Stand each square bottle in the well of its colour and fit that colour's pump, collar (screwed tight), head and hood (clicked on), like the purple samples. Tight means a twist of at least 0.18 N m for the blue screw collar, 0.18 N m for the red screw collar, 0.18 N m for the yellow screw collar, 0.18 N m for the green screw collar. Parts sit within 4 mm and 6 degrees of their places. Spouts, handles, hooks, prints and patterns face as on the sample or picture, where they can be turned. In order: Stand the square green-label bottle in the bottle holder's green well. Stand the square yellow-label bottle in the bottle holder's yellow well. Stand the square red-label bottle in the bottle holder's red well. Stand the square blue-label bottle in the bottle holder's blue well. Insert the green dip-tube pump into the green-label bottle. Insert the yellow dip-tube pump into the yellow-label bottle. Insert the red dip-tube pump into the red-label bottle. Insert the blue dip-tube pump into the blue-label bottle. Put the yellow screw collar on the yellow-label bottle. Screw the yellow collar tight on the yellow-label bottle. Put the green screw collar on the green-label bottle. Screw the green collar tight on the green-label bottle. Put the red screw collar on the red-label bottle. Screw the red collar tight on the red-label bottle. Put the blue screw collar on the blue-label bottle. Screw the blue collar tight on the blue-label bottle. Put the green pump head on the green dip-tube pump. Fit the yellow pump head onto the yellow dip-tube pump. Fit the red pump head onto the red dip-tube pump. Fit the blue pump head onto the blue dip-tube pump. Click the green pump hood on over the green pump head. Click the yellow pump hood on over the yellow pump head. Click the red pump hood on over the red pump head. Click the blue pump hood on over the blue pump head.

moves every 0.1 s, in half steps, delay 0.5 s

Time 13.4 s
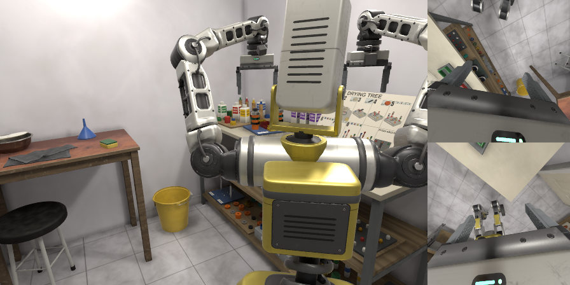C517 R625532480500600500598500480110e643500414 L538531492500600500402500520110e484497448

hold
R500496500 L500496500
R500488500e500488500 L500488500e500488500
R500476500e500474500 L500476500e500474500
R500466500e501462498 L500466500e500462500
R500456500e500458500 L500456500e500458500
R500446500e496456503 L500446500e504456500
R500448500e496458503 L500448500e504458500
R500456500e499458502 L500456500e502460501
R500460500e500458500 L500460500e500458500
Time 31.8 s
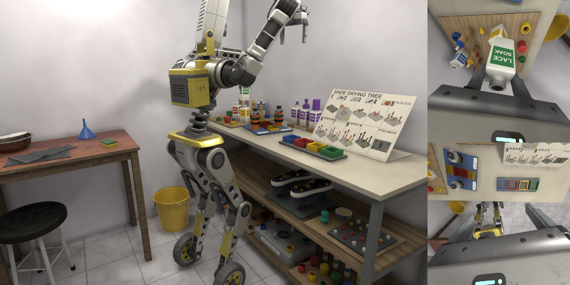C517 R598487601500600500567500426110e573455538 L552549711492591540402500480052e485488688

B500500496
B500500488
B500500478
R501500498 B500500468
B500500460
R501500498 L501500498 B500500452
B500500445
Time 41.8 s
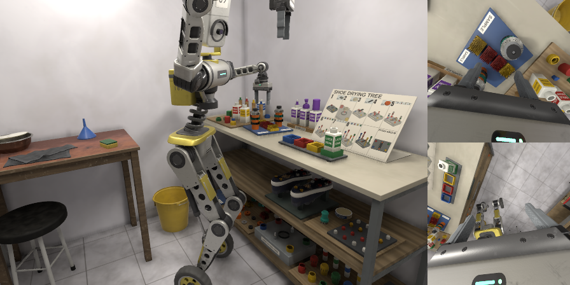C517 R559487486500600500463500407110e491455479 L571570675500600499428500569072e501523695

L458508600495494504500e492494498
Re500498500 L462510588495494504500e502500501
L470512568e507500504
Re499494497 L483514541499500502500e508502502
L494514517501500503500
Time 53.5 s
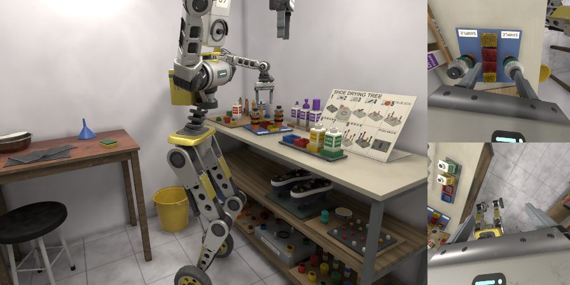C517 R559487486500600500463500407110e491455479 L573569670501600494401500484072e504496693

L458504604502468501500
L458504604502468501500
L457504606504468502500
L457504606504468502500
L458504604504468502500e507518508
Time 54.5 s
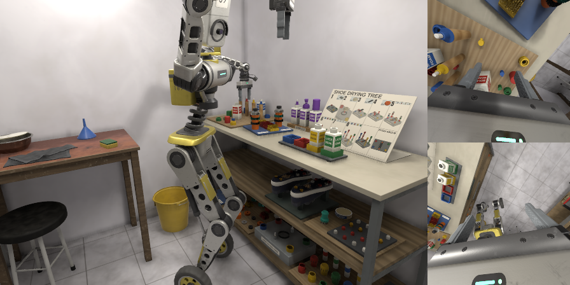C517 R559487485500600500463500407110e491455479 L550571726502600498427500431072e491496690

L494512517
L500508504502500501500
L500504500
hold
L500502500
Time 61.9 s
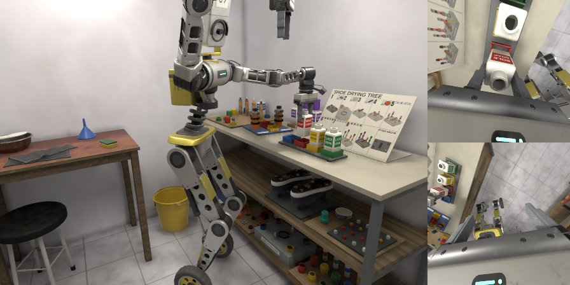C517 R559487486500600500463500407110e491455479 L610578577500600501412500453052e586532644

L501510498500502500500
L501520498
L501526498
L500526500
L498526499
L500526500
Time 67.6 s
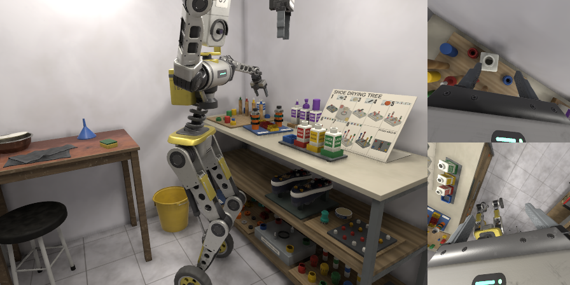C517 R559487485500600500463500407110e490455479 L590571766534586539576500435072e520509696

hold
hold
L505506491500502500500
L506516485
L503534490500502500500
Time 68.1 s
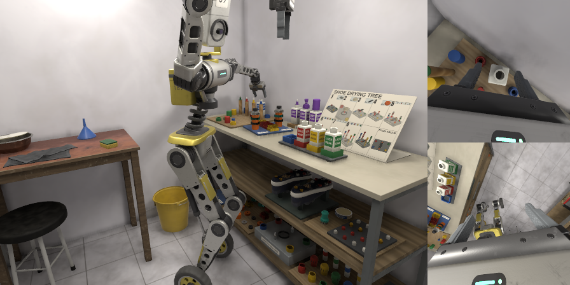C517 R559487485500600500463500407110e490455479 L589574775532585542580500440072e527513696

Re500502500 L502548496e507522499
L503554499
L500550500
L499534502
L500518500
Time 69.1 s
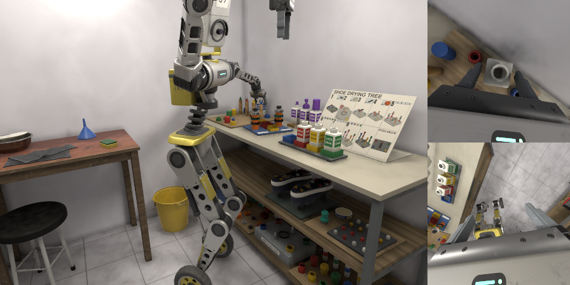C517 R559487486500600500463500407110e491455479 L590588773533585542579500439072e530518696

hold
hold
L500500500500500500496
hold
hold
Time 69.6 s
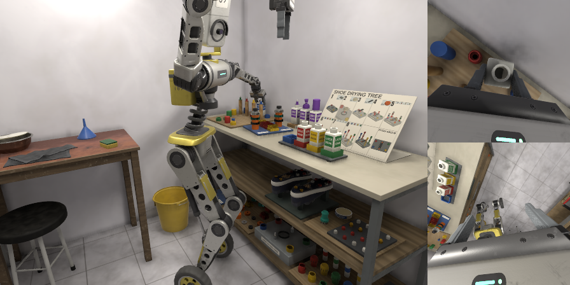C517 R559487485500600500463500407110e491455479 L590588773533585542579500439052e530518696

L501478498
L502450496
L502422487
L507406474500502500500
L513400457500504500500e454456501
L518402442
L524412427499506497500
L525426416498508499500
L526438405500508500500
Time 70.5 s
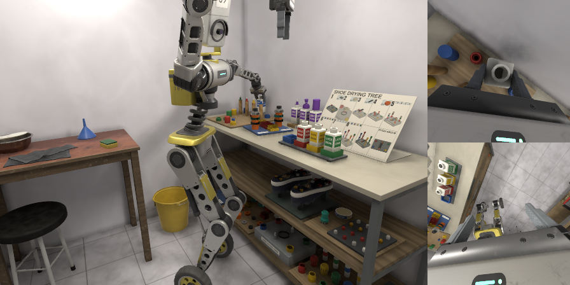C517 R559487486500600500463500407110e491455479 L590576771532585542579500438052e524510696

L526446401500506500500
L524454396498506499500e481476493
L524462391498508499500e485484494
L523470390498508499500
L522474388497508501500
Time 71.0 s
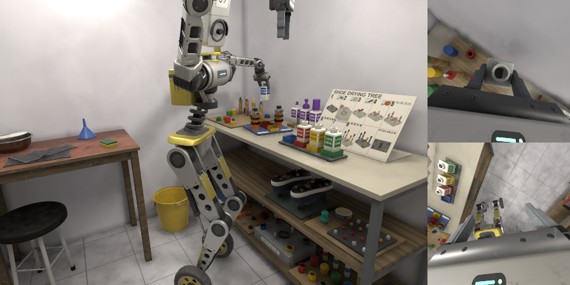C517 R559487485500600500463500407110e491455479 L596553753535585540576500435052e513499695

L520478387499508502500
L518482386500510500500
L516486385498510499500
L512488385498508499500e523506503
L510492384500508500500e532508503
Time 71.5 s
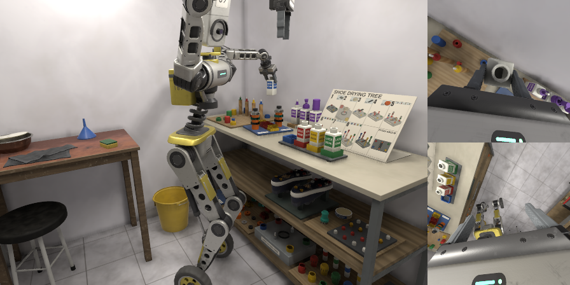C517 R559487486500600500463500407110e491455479 L602542724537584538571500430052e510493693

L510492384500508500500
L508496383497508501500
L506498384497510501500
L504500383500510500500
L502502386500508500500
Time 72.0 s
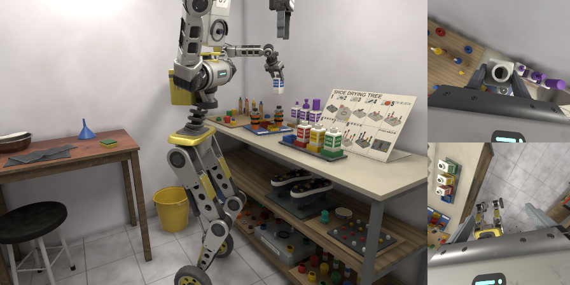C517 R559487485500600500463500407110e491455479 L606537694540584536566500425052e515492693

L499506401500506500500
L498508416500506500500
L496508428498506499500e606630469
L498508443e580594467
L499504454500504500500e549530474
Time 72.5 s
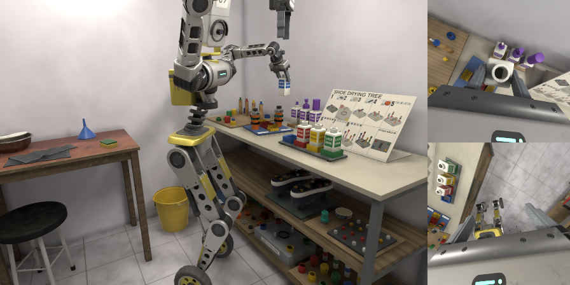C517 R559487486500600500463500407110e491455479 L608536666543584532560500420052e528495693

Re498500499 L499504463e526492484
Re500504500 L497506467e520486488
Re500504500 L499506468500502500500e520486488
L497506467500504500500e523490485
Re500502500 L497506462e525490481
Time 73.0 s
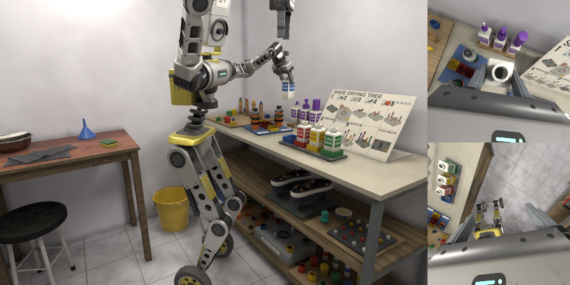C517 R559487486500600500463500407110e490454479 L607538643544585529556499417052e555520686

Re500502500 L493518436500504500500e545488465
Re498502499 L490530405500508500500e565488443
L488542393500508500500e571496431
L488554397499508502500e563492425
L487568408499506502500e553488431
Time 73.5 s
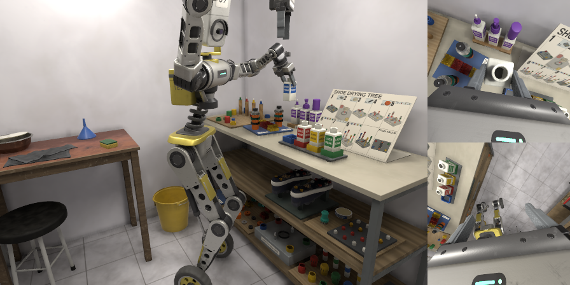C517 R559487485500600500463500407110e491455479 L607540634545584529554500416052e562517682

L486578418498506499500e544484432
L487592437e534496443
L492598455499504502500e526516455
L493592474e516530470
L496574487e508528484
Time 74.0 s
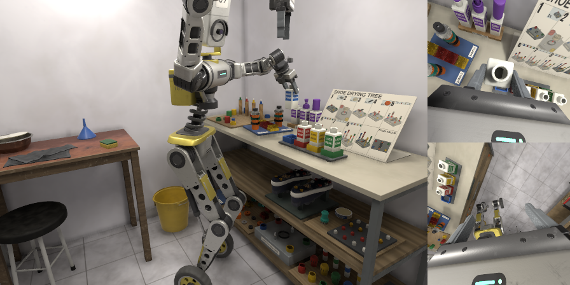C517 R559487485500600500463500407110e491455479 L604550609547584526549501413052e579514664

L498544495
L501520498
L500508500
hold
hold
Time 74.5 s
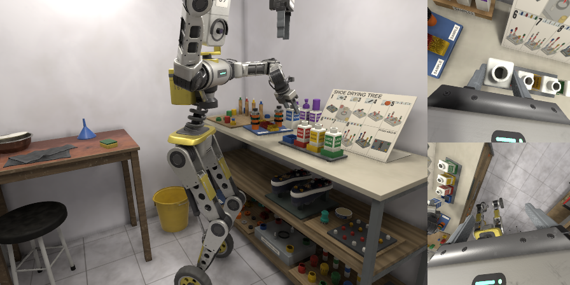C517 R559487485500600500463500407110e491455479 L602574596547585525546500411052e585518653

hold
L500510500
L499520497
L499526497
L500526500
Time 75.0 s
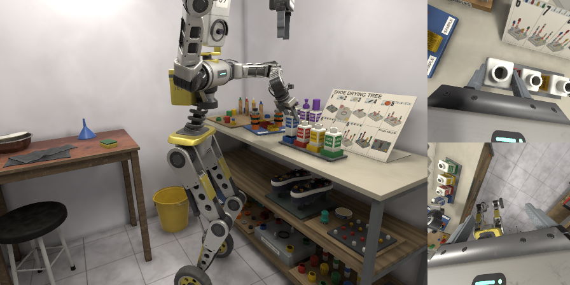C517 R559487486500600500463500407110e491455479 L602579596547585525546500411052e585519653

L500526500
L500524500
L500520500
L500512500
hold
hold
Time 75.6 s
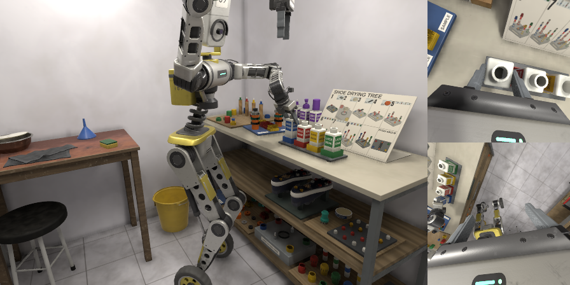C517 R559487485500600500463500407110e491455479 L602584596547585525546500411052e585522652

L500502500500502500520
hold
L500500500500500500500
hold
L500496500
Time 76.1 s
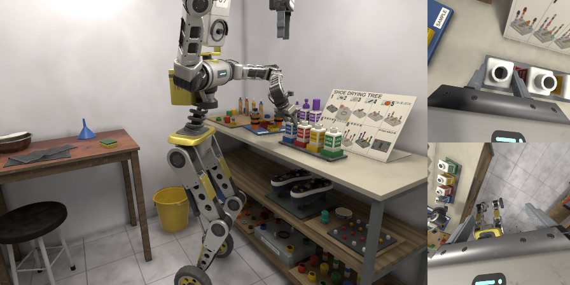C517 R559487485500600500463500407110e491455479 L602588596547585525546500411052e585523651

L500478500
L500454500
L501432503
L503422508
L506428523501498498500
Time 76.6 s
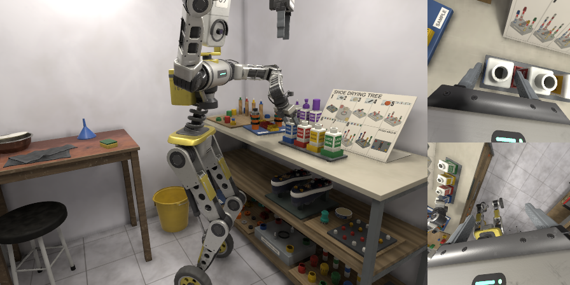C517 R559487485500600500463500407110e491455479 L602588596547585524546500411072e585524652

L511438544501494498460e477464544
L516448569501492498460
L520456589501490498467
L520466602501490498500
L519474608501488498500
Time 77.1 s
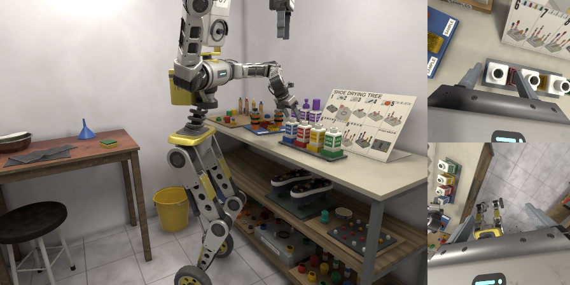C517 R559487485500600500463500407110e491455479 L602573597548585524546500411072e584517656

L518480610503488499500
L515484611503488499500
L511488614501488498500
L508492612501488498500
L505494613503488499500
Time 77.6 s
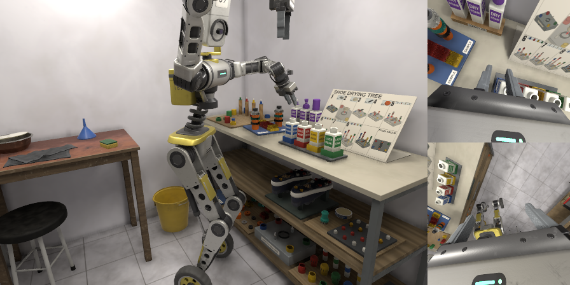C517 R559487485500600500463500407110e491455479 L606561616547584528552500414030e573513672

L502496614503488499500e414516532
L498498614502488496500e415518526
L494500612502488496500e420518520
L492500613503488499500e425516515
L489500613503488499500e436514507
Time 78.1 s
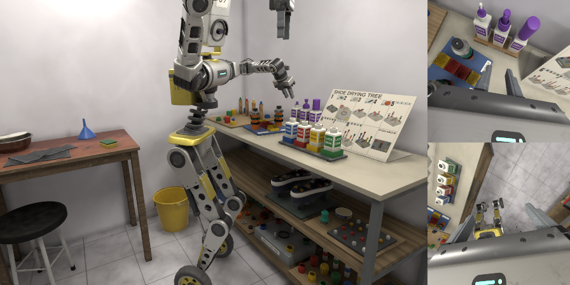C517 R559487486500600500463500407110e491455479 L609557648544583534562500421030e545516692

L485502612501486498500e436512506
L481504612502486496500e440508503
L477504612504488497500e446506499
L473506610503488499500e452510498
L471506609501488498500e457508496
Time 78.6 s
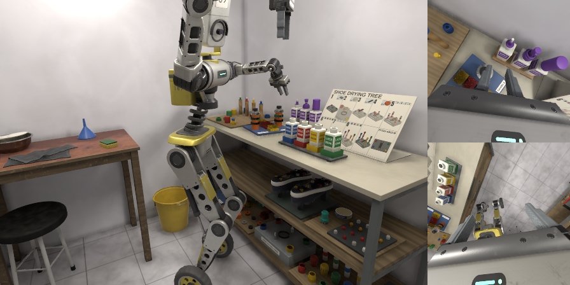C517 R559487486500600500463500407110e491455479 L608557676542582540569500428030e527520696

L468506607503488499500e462506496
L463506607503486499500e466502496
L460506605503486499500e469506495
L458506604504488497500e471508494
L454506602504488497500e478506495
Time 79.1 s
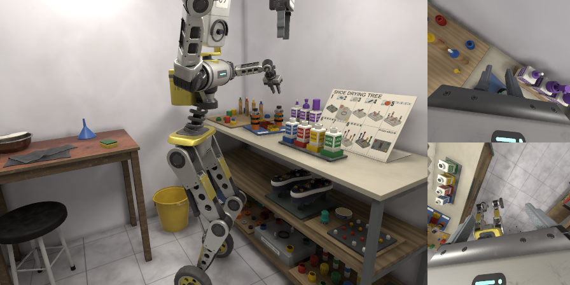C517 R559487486500600500463500407110e491455479 L602558708537581546578500437030e510523696

L450506602501488498500e484506496
L448506601503488499500
L445506598503488499500
L442508596503488499500
L440508595503488499500
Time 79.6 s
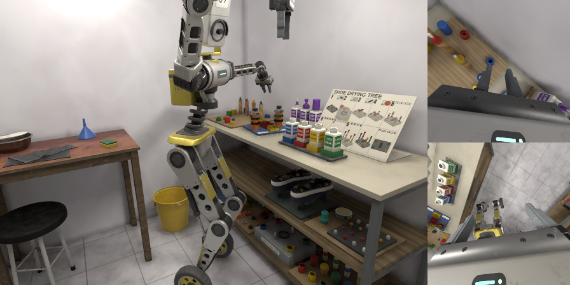C517 R559487486500600500463500407110e491455479 L591560737533579552584500446030e502525695

L438508594503488499500e506506501
L435508592503488499500e511510501
L432510589503488499500
L434510585503488499500
L437512580503490499500
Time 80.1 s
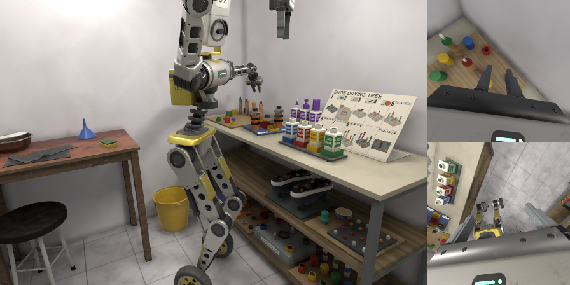C517 R559487485500600500463500407110e491455479 L576562763527578556590500456030e500524695

L447514565503492499500
L461514545503494499500
L482512522
L496510507
L502506501
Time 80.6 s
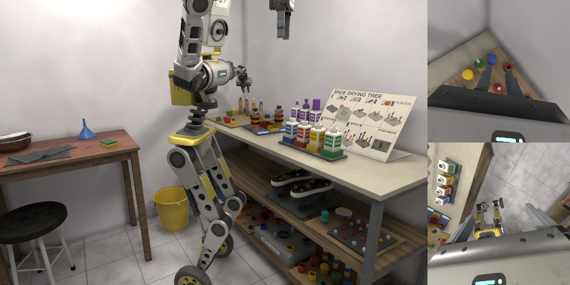C517 R559487485500600500463500407110e491455479 L558565787522577560594500466030e506525696

L502504501
hold
hold
hold
L501506494
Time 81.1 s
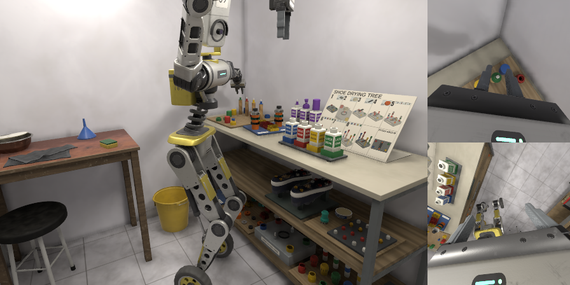C517 R559487485500600500463500407110e491455479 L551568795520576561595500469030e510526696

L503514490
L501524494
L501532498
L498532499
L500528500
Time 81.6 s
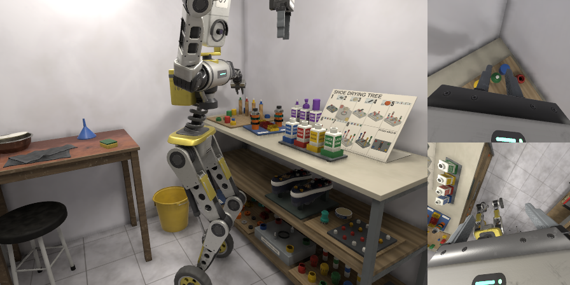C517 R559487485500600500463500407110e491455479 L552569795520576561595500469030e510526696

L500518500
L501510498
L500504500
L500502500
hold
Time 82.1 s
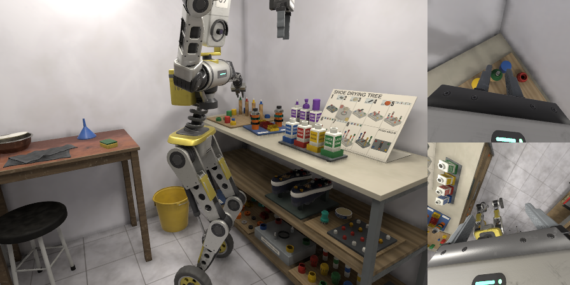C517 R559487486500600500463500407110e491455479 L552576794520576562595500469030e509529695

L500500500500500500470
hold
hold
hold
hold
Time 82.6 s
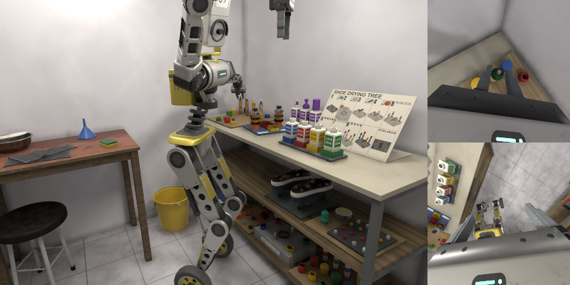C517 R559487485500600500463500407110e491455479 L552577794520576561595500469030e510530695

hold
R500496500 L500496500
R500482500e498480504 L500482500e503488499
R500464500e499462502 L500466500e503470499
R500454500e499454502 L500454500e503456499
R500454500e502456501 L500452500e500456500
R500460500e500458500 L501458498e500458500
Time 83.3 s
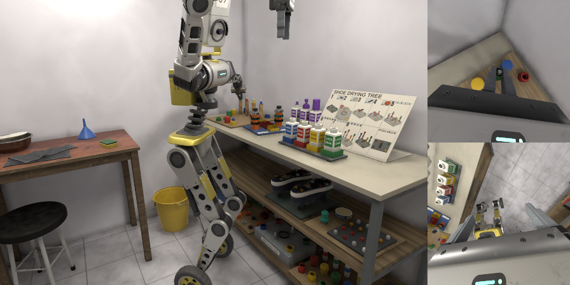C517 R559486485500600500463500407110e491455479 L552577794520576561595500469012e510530695

R500472500e499466497 L501474498e503468499
R500490500
hold
hold
hold
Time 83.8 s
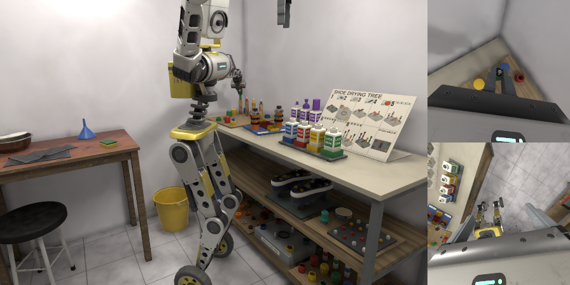C517 R559475486500600500463500407110e491444480 L552566794520576561595500469012e510520695

hold
L500476500
L500450500
L498424499
L501414498
L506422488
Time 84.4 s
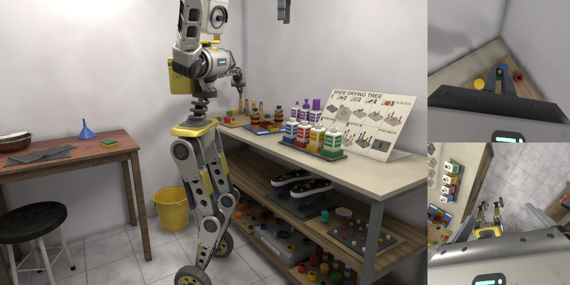C517 R559474486500600500463500407110e490442479 L552565794520576561595500469012e510518695

L515436472500502500500e474482498
L526448446500506500500
L538456425500508500500
L545464408499510502500
L549474399498510499500e461498489
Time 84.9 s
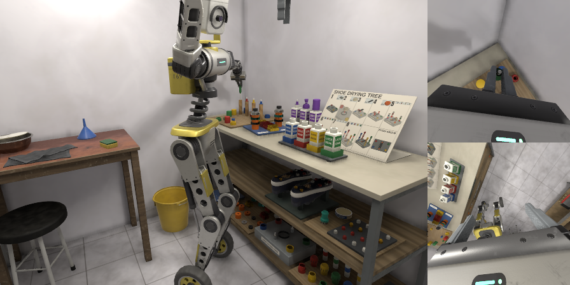C517 R559474486500600500463500407110e491442479 L552551794520576561595500469012e508511696

L549482395498510499500e469500491
L549486395500512500500e477500493
L548490394499512502500e487502495
L548494392497512501500
L548496392498512499500
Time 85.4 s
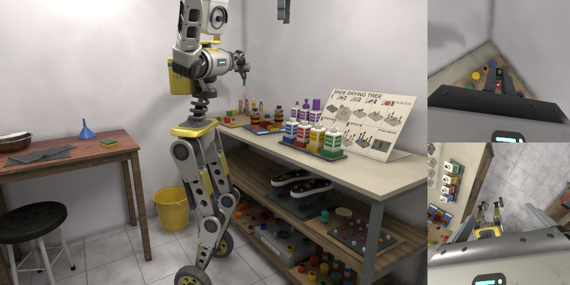C517 R559474486500600500463500407110e491443479 L561536775523576560593501463012e495507694

L547496391498512499500
L547498391498510499500
L547500391498510499500e523498507
L545500390500512500500e531500509
L543500390499512502500e539498511
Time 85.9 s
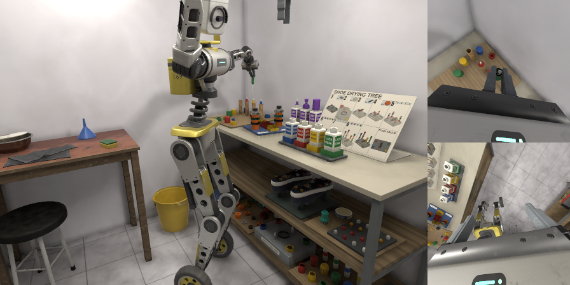C517 R559474486500600500463500407110e491443479 L574533747529576558589501454012e491507692

L540502390499512502500e545496512
L540502390498512499500e555494510
L540504390498512499500e560492510
L539502389500510500500e573492511
L539504389500510500500e585494505
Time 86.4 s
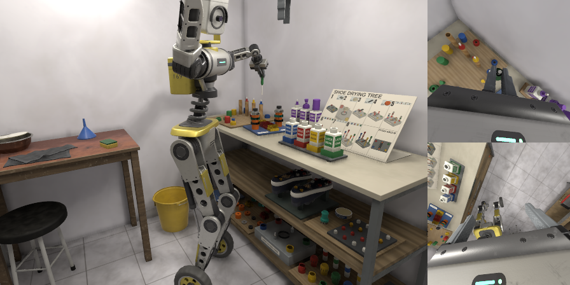C517 R559474486500600500463500407110e491443479 L586532718535576555584500446012e497506694

L537504389500512500500e592496500
L536506390499512502500
L534506389499512502500
L535506388498510499500
L533506387498510499500
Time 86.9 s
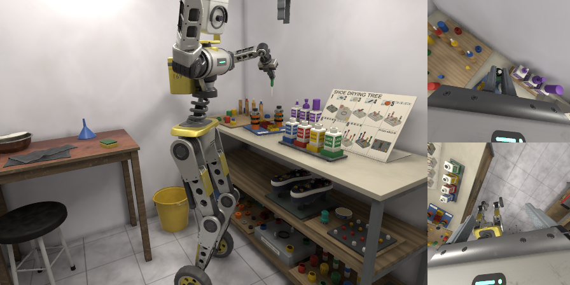C517 R559474486500600500463500407110e491442479 L596533689540576551578500438012e515504697

L532506389500512500500
L531504388500512500500
L531504388500512500500
L529506387500512500500
Re502500501 L529506387500512500500e588496419
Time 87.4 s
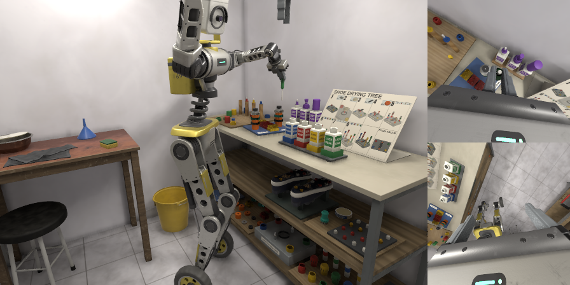C517 R559474486500600500463500407110e490442479 L606534659545576546571500430012e544503692

L527506386500512500500e578480414
L525506385498512499500e566462410
L525508385498512499500e556456408
L524506387500510500500e547452403
L523506386499510502500e537446402
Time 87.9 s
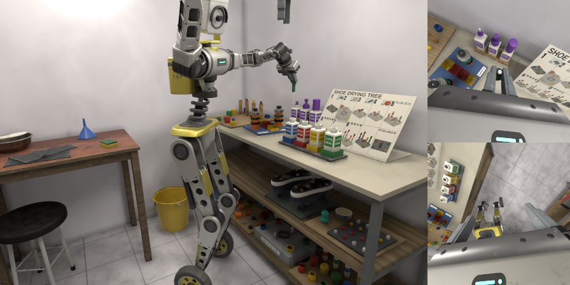C517 R559474486500600500463500407110e490442479 L613535632549576542564500423012e566504678

L523506386498512499500e526446397
L523506386498512499500e521466398
L521506385500512500500e517490396
L519510384500512500500e512504398
L519510384498512499500
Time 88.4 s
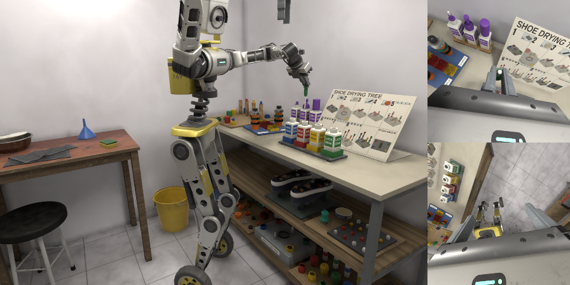C517 R559474486500600500463500407110e491442479 L621537599553576537556501417012e586491648

L516510385498512499500
L515510387500512500500
L515512391500512500500
L512514412498510499500
L507516438498508499500
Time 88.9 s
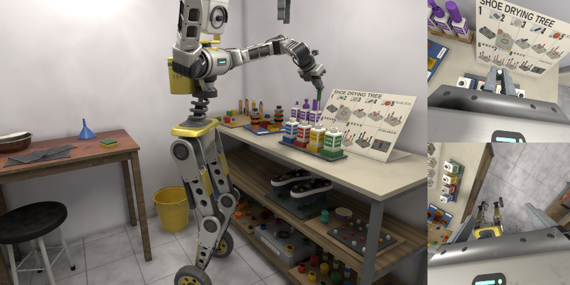C517 R559474486500600500463500407110e490442479 L626539572556576532548501412012e590487625

L505516469
L502512492
L502508501
hold
hold
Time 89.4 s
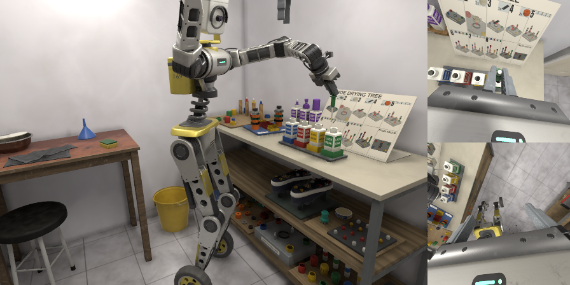C517 R559474485500600500463500407110e490442479 L630542543559576526540500408012e587491600

hold
L502520501
L502544501
L502566501
L500574500
